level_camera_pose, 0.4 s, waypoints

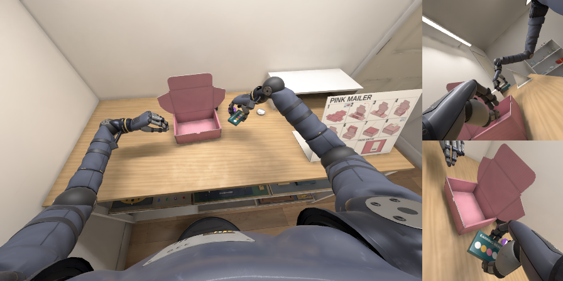R 130 489 495, 0 100 0, -73 0 68, 46, tips 15 15 124, 24 76 125, 7 76 125, -10 43 56, -22 42 51. L -211 492 418, 77 62 15, -61 78 -12, 5, tips 15 -36 125, 23 -57 125, 6 -57 126, -10 -40 66, -21 -39 60. Base. Head -10 55. Camera 1412, 0 81 58, 100 0 0
R532622374500600500427500568046t500500500i500500500m500500500r500500500l500500500 L447623354577562515439578488005t500500500i500500500m500500500r500500500l500500500 B500500500 E500500

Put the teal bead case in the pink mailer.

R508622376500600500405500530031t502527494i499486498m499486496l501500501 L447623354577562515439579488005t501499499m500499500l500501500
